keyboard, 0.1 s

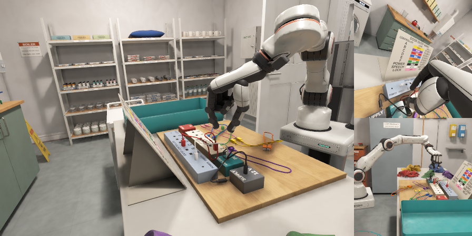R 128 193 547, -6 99 14, -87 -12 48, 10, tips 21 44 177, 22 89 178, 9 62 106, -14 57 94, -30 55 84. Base. Camera 388, -2 29 96, 100 6 0

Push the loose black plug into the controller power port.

> f5 s3 k2 e3 x1
